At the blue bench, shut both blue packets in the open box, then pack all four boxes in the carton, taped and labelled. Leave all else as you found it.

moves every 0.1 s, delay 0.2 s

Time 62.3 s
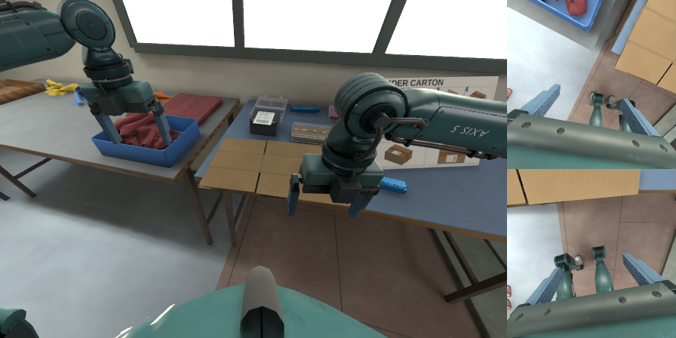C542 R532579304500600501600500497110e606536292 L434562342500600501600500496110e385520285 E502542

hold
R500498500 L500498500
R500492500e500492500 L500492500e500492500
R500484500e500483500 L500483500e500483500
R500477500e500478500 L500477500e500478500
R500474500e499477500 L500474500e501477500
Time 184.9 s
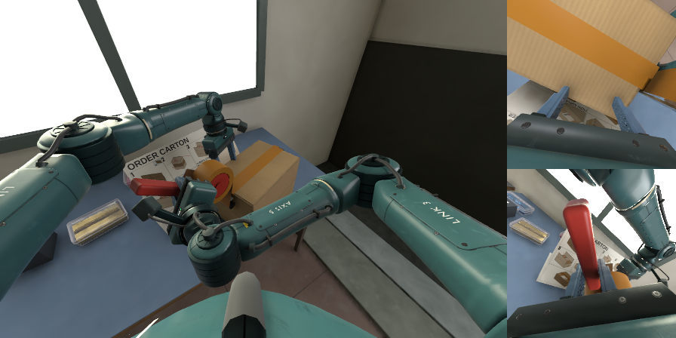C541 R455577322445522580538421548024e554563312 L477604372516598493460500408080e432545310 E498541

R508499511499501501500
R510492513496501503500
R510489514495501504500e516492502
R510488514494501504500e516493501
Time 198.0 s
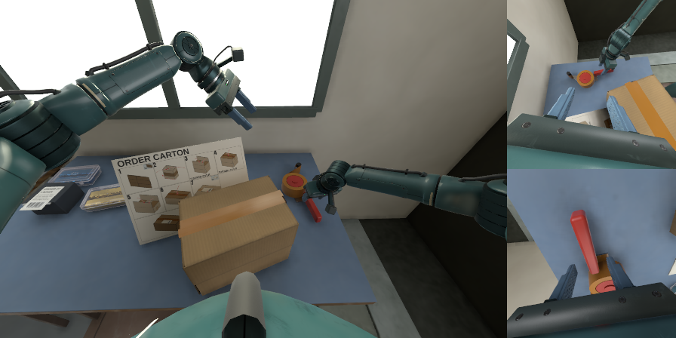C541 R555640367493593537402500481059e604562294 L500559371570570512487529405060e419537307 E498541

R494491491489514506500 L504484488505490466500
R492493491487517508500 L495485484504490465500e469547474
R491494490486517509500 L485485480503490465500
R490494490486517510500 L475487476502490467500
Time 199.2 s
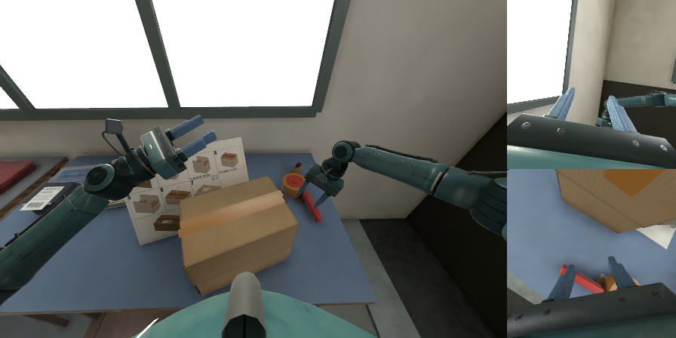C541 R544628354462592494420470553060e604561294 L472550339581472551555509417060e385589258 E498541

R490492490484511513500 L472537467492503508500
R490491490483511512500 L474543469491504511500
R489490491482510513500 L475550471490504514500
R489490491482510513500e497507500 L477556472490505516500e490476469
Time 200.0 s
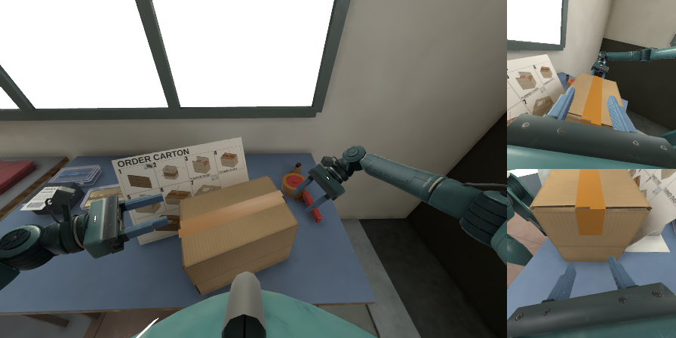C541 R535621345425560471454484587060e603568293 L448589314588514545545502411060e373577219 E498541

R494494495488504507500 L488552490493505513500
R495495497490503506500 L492536494495504510500
R497497498494502503500 L496520497
hold
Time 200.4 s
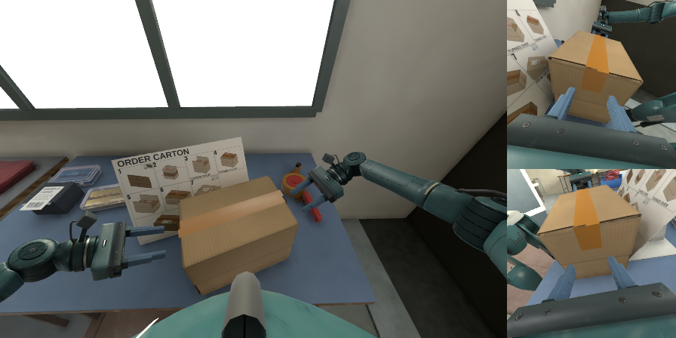C541 R532617343417545468462496592060e602571292 L443612309586535536538501408060e371572220 E498541

L500501500500500501500
hold
hold
L500499500
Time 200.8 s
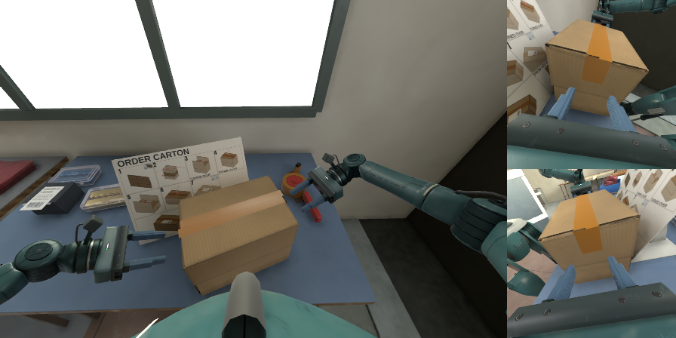C541 R532616342415541467464500593060e601572292 L441617308585541533536500407060e370572222 E498541

hold
hold
R500501500
hold
R500500499
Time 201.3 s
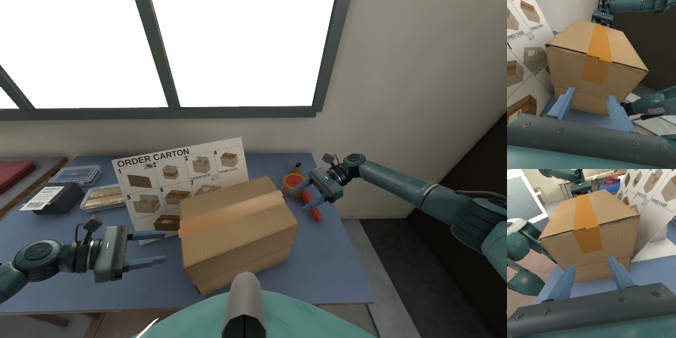C541 R532617342415541467464500593060e601572292 L441617308585541533536501407060e370572222 E498541

hold
hold
R492509497500500502500 L507508501500499499500
R484517494499499502500 L513516503500499498500
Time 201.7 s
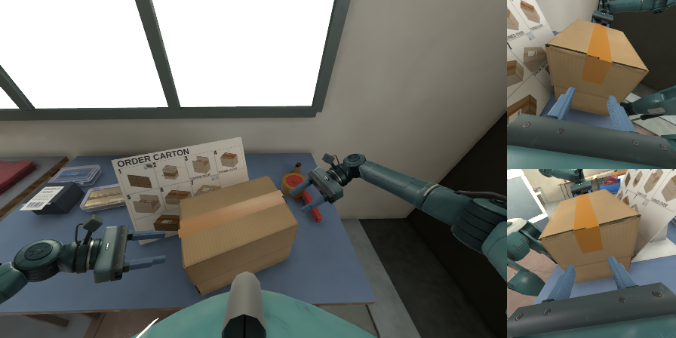C541 R532617342415541467464500593060e601572292 L442617308585541533536500407060e370572222 E498541

R481518493499499502500 L514515503501499498500
R482514494 L512510503501500498500
R486510494500500501500 L512507503500500499500
R489504496 L510504504
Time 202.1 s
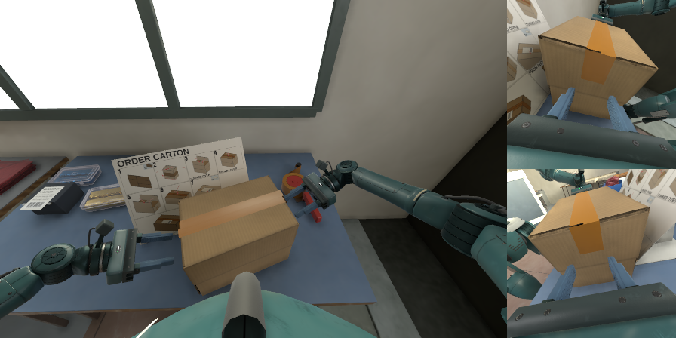C541 R526622340414538466463500593060e598576292 L446622309586539534537500407060e373578222 E498541

R491501497 L509502503e501502506
R491500496 L508500503e500501505
R494500497 Le500501503
L502499501
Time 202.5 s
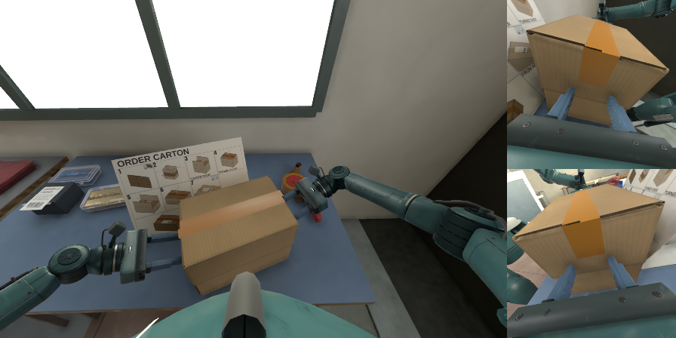C541 R521625338414538466463500593060e596578292 L451624310586538534537500407060e375582225 E498541

hold
hold
R497482498494500500500 L503482500496499496500
R496466498487500499500e504485505 L503466500491499492500
R496468498481500497500e498488508 L503468500485499489500
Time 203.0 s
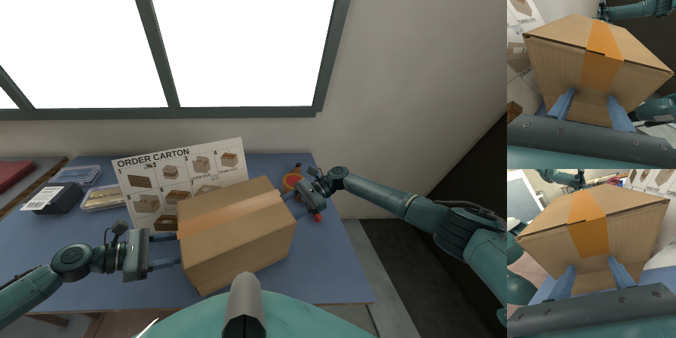C541 R520625338414538466463500593060e597578292 L451624311586538534537500407060e375582226 E498541

R496478499477501497500e490499507 L503478500480498486500
R496483499474502497500e488505505 L503483500478497484500
R496484498473502496500e489506504 L503483500478497484500
R496483498473503496500e492506502 L503483500478496485500
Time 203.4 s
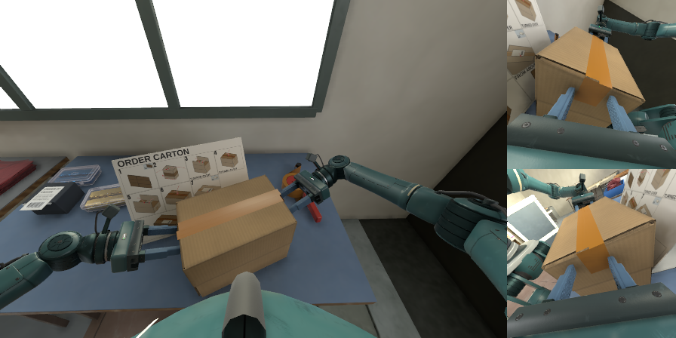C541 R520613338415531457464525590060e596575295 L451612310591531528537475410060e372577228 E498541

R496483498474503496500e494507499 L503483500478496485500
R496486497474504495500e496508498 L503486499478495485500e503505497
R496489498474504494500e497509496 L503489500478495486500e507513492
R496492498475504494500e498509495 L503492500478494486500e510517490
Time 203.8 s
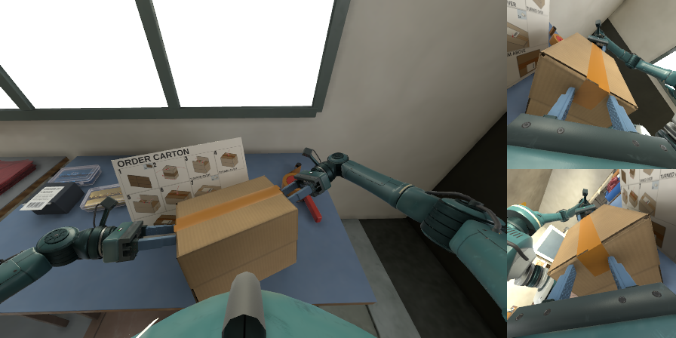C541 R520606337415518451470560574060e592577296 L452605310595519524530440426060e372577229 E498541

R496495498475505494500e499511493 L503495500477494486500e512517488
R496496498475506493500e502510491 L503496499477494487500e512516487
R496496497475506492500e503511490 L503496500477494488500e511515486
R496497497475506492500e504512489 L503496500477493488500e511512486
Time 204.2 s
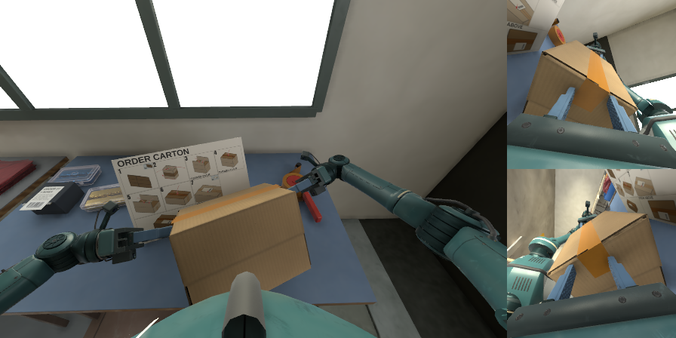C541 R519602337413507452481586547060e591581294 L452601310596507527519414453060e375583224 E498541

R496498498476506492500e505510489 L503497500477493489500e509509486
R496500498476506491500e506509489 L503500499476493490500
R497502498476506490500e507507489 L503503499476494490500e502500490
R497506498476506489500 L503506499476494490500e504501490
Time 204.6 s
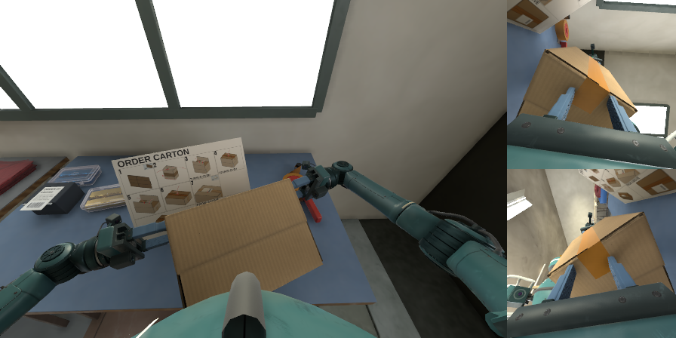C541 R519601337409501458493598517060e593585289 L452600309594501534507402483060e380588218 E498541

R497509498477505489500e505506490 L502509499476494492500e501498492
R497511497477505488500e505506491 L502511499475494492500e499497493
R496512498477506488500 L502511499475493492500e497494495
R497511498477505487500 L502511499475494493500e494490498
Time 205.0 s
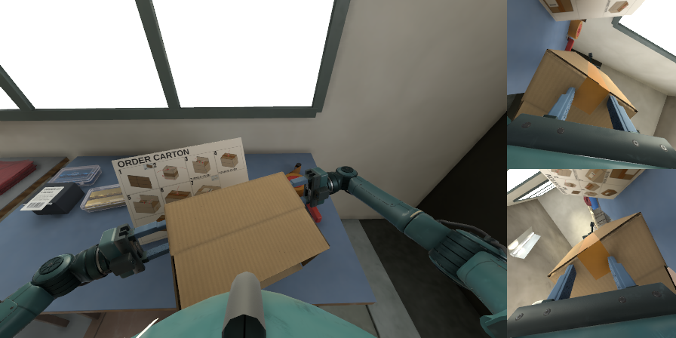C541 R519604336406502467510597478060e596588285 L452603309590502543491403523060e381588214 E498541

R497512498477505487500 L502511499475495494500e493490500
R497513498478505486500 L502512499475495494500e491488504
R497514497478504486500 L502514498474495494500e487484509
R497515497478503485500 L502516498474496495500e486483513
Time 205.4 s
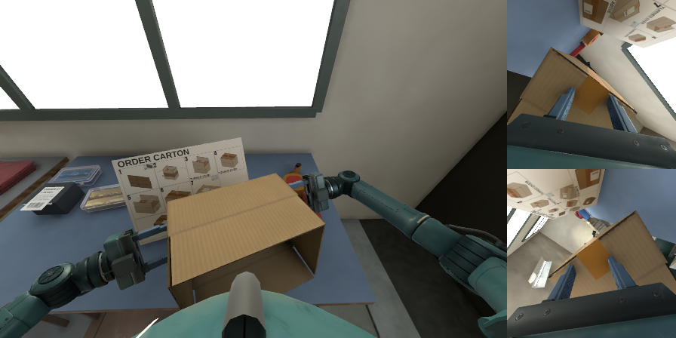C541 R519609336404509473523580445060e600587283 L452608308586509550477420555060e379585212 E498541

R497517498478503485500 L502517499474496495500e489487514
R497517498478503485500 L502517499474497495500e489487517
R497518498478502485500 L502517499474498495500
R496518498479501485500 L502517499474498495500
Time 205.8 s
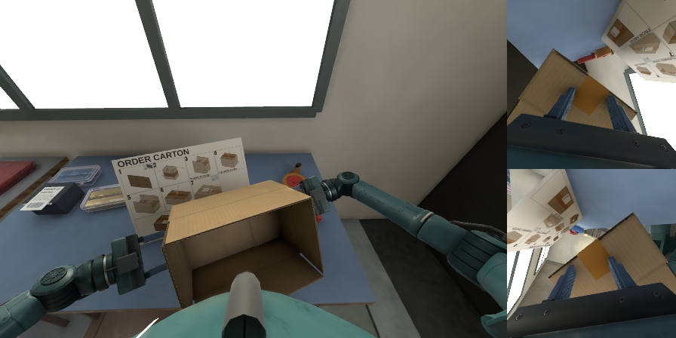C541 R520616336406522474534551421060e601584284 L452615308584521550466448579060e375579216 E498541

R496518498479501485500 L501518498474498496500
R496518498482501487500 L501519498478499497500
R497520498487500490500 L502519499484500497500
R497519498493500495500 L502518500491500498500
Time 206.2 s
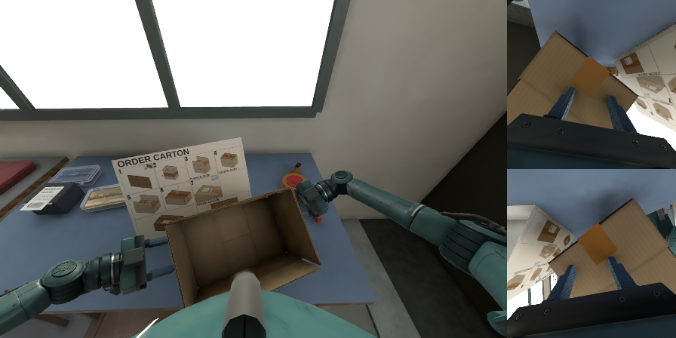C541 R520624336411533468539515409060e598582288 L451623307584534542461485591060e370573225 E498541

R497518498 L502518500
R497518499 L502517500
R497516499500500500500 L502516500
R497510499 L502510500
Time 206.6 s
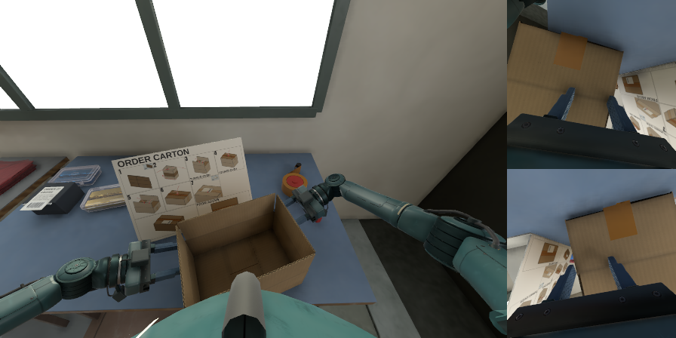C541 R520632335415537464539500408060e593584291 L451631307585537536461500592060e371576229 E498541

L502503501
hold
R497500499
R497500500
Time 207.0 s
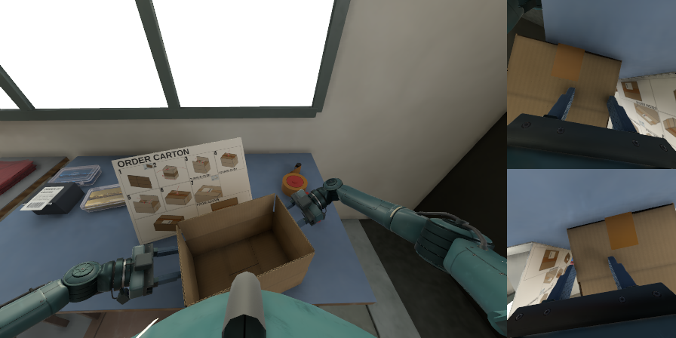C541 R519637336415538463540500408060e591585291 L451636307585537536461500592060e373580228 E498541

R497499504 L503499506
R497498509 L503498511
R497498514 L503498515
R497499516 L503499517
R497500516 L503499518
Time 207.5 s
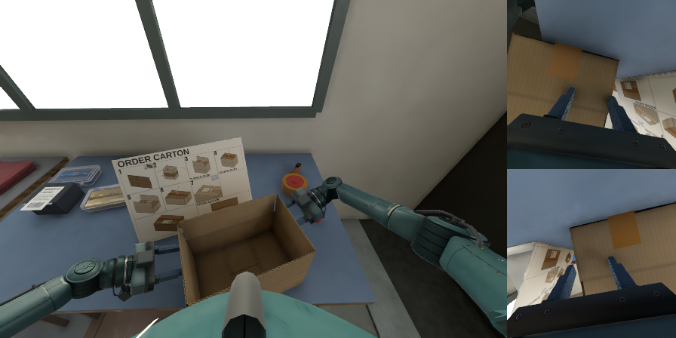C541 R520636338415538464540500408060e589585292 L452635309585538536461500592060e373580230 E498541

R497501517 L503500518
R497500517 L504500518
R497500516 L503499518
R497499510 L503499512
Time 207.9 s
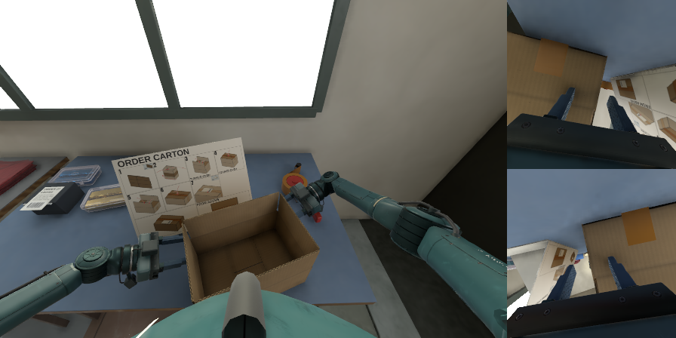C541 R520636345415537463540500408060e579584298 L452635316585538536461500592060e375583234 E498541

hold
hold
hold
R502500498 L495499498
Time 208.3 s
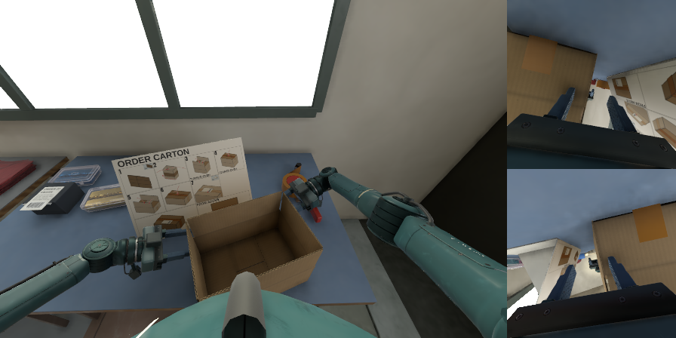C541 R520636349415538463540500408060e570582302 L452635321586538536461500592060e377585238 E498541

R509498496 L488496495500499500500
R516494494500501499500 L484484493499499503500
R518489491501500498500e541494488 L484471493497500506500
R519483485501500496500e550490483 L485461494496500508500
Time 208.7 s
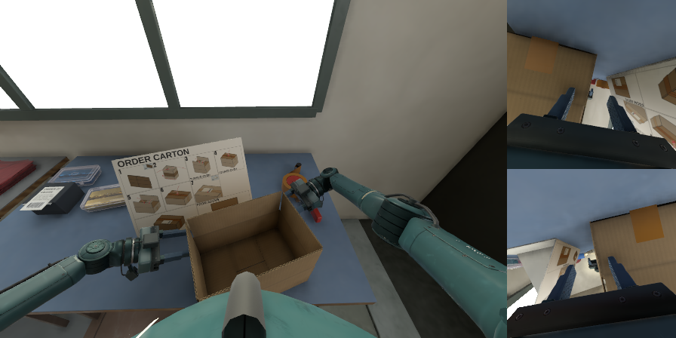C541 R522636348415537463540500408060e574582301 L450634320585538536461500592060e376584236 E498541

R520477481502500495500 L485459495496501508540
R520472478503500495500 L479468497496506504540
R519470478503499494500 L471477501497512500540
R519468485507495490500 L466483503497514499539
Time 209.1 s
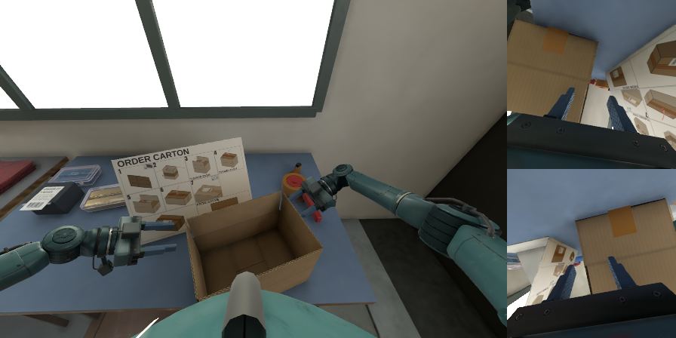C541 R530628342417543465539500408060e594578293 L443619317581549534461500592062e367564236 E498541

R520465493513491486500 L463484504496513501500
R521462501518487483500 L456483504496512505500
R521460508521484480500 L450482505496511508500
R522459512523482479500e504463508 L444482506495507513500
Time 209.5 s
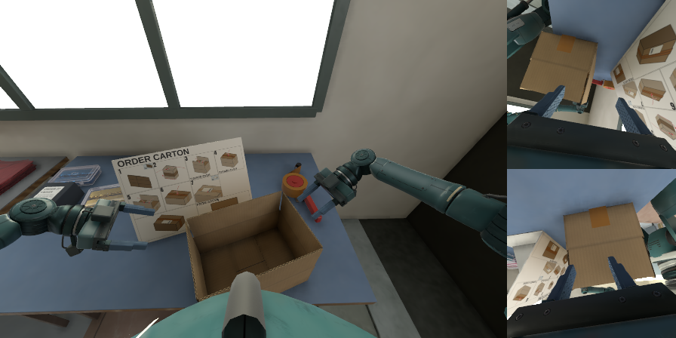C541 R539614336427560466545505411060e610568286 L428610318584551516478505597098e366561238 E498541

R522459512523482479500 L439485506494503519500
R522458512523482480500 L435494506494497525500
R522458513523481481500 L434505506493491530500
R521457514524481481500 L436520504492487532500
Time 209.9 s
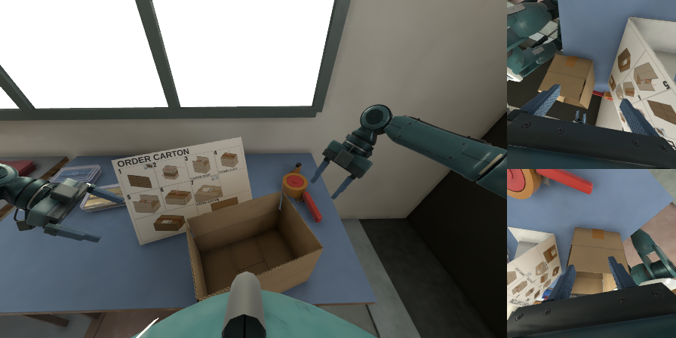C541 R548599339454585475566514426060e613552288 L408603319577564504488509599110e366559243 E498541

R520457514524481481500 L441534503492484533500
R520458514523481482500 L447546502493482532500
R518460513522482484500 L456550502494483528500
R514467511518486487500e505485493 L469543501495487522500
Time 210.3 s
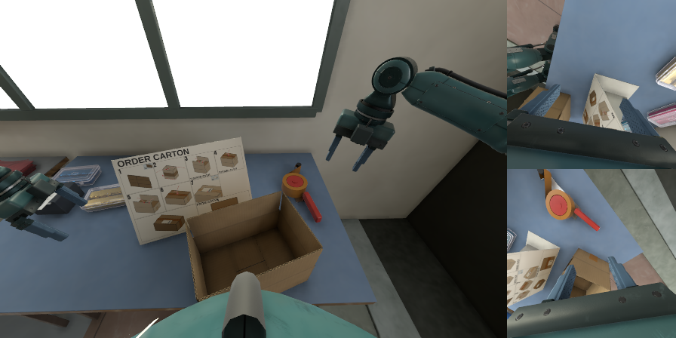C541 R558577346489599505590512458060e613542289 L377610322535594504465510593110e366557245 E498541

R510476508513489490500e504489494 L480532501497491515500
R506488505507494495500e503495496 L490518500499495508500
L497507500
hold
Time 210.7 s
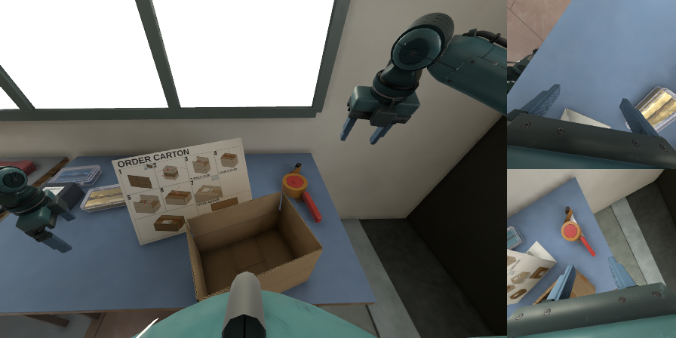C541 R565563351505595532598501481060e615535286 L362628322503600500444501583110e368562248 E498541

hold
hold
hold
hold
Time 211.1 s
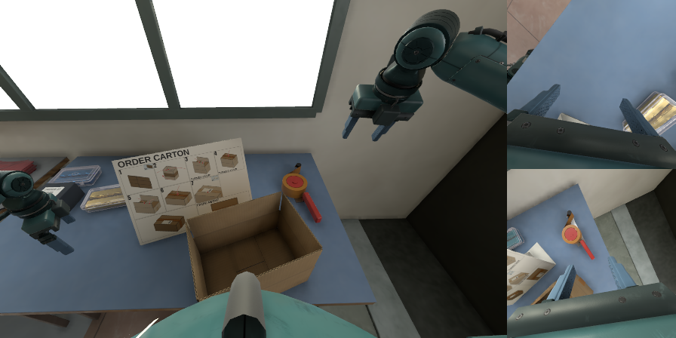C541 R565562351506594534598500482060e616536285 L361630322500600500443500582110e368563248 E498541

B499504497
B498508494
B497513490
B497517487
B496521485
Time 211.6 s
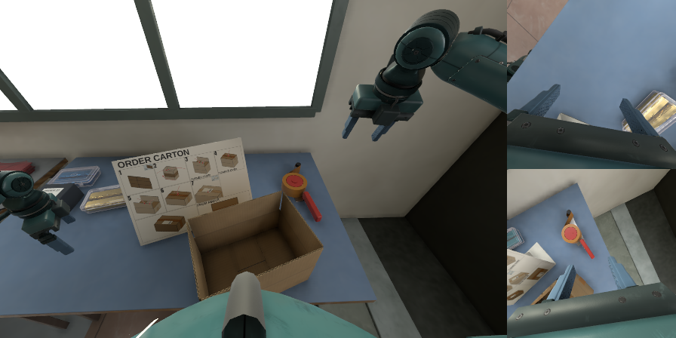C541 R565562351506594534598500482060e615536285 L361630322500600500443500582110e368563248 E498541

B495524483
B494528480
B494531477
B493533475
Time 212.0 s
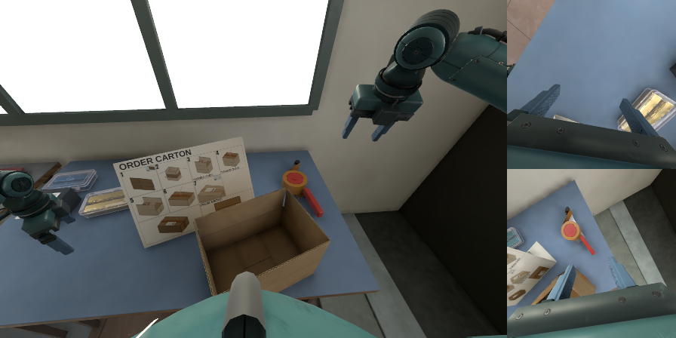C541 R565562351506594534598500482060e617536287 L361630322500600500443500582110e369563247 E498541

B493534474
B493535474
B493537473
R499500500 B492537472
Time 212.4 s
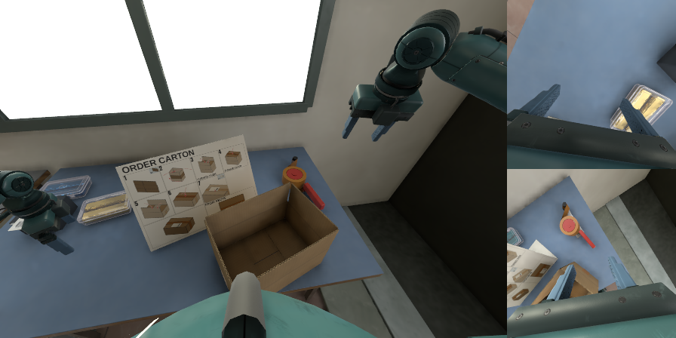C541 R565562351506594534598500482060e617536287 L361630322500600500443500582110e370563247 E498541

B492537472
B493536473
L500500500 B493536474
B493534475
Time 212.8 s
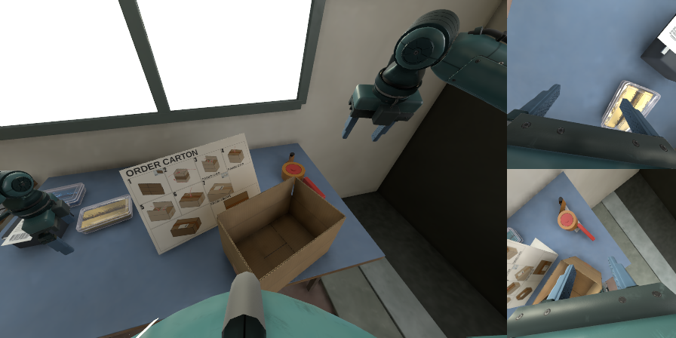C541 R565562351506594534598500482060e617536287 L361630322500600500443500582110e370563248 E498541

B493531477
B494528479
B495526481
B496523483
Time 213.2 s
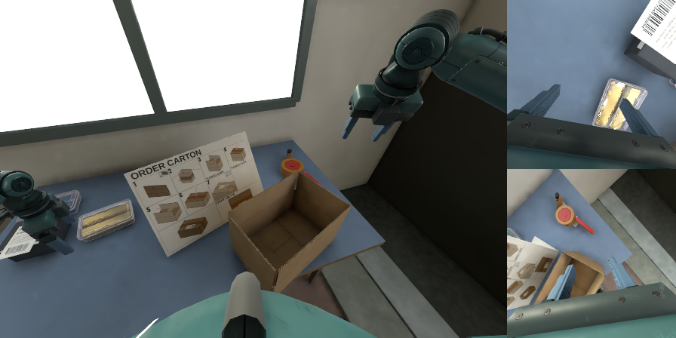C541 R565562351506594534598500482060e617536287 L361630322500600500443500582110e369563248 E498541

B496519486
B497514489
B498510492
B498506496
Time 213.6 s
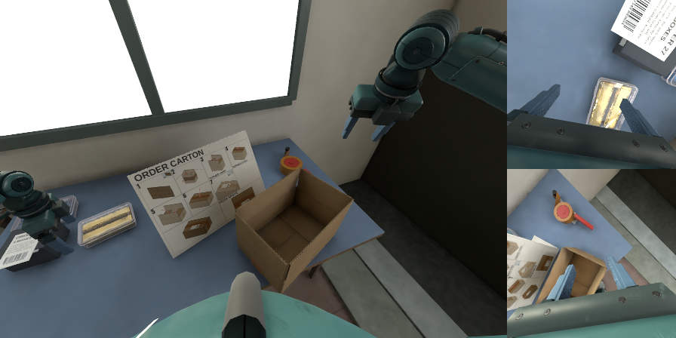C541 R565562351506594534598500482060e616536285 L361630322500600500443500582110e368563248 E498541

hold
hold
hold
hold
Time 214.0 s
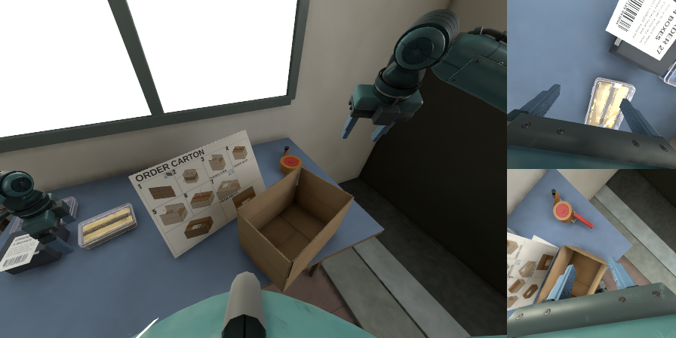C541 R565562351506594534598500482060e616536285 L361630322500600500443500582110e368563248 E498541

hold
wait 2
E505500
E524498
E553495
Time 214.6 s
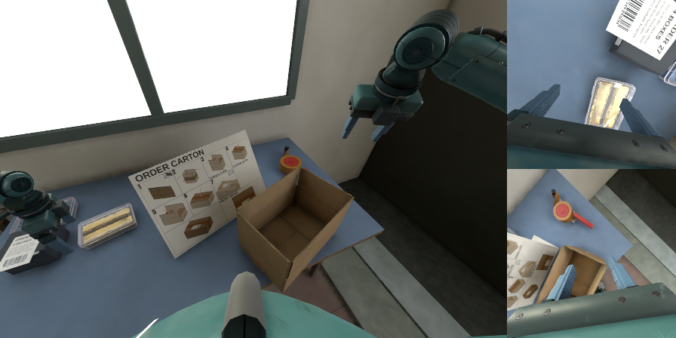C541 R565562351506594534598500482060e616536285 L361630322500600500443500582110e368563248 E498541

E579493
E586493
E572494
hold
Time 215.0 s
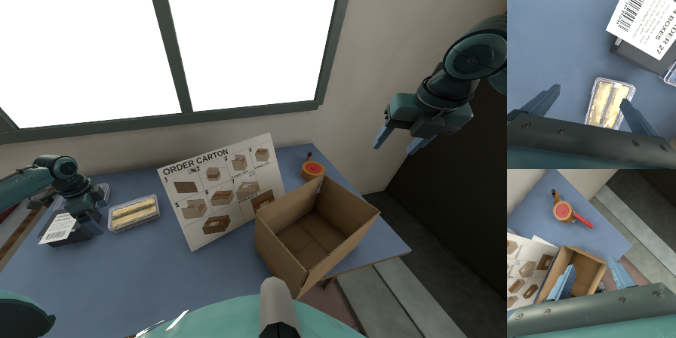C540 R586562337512594532594500465060e624536263 L380630345500600500459500591110e373563271 E508540

hold
hold
hold
hold
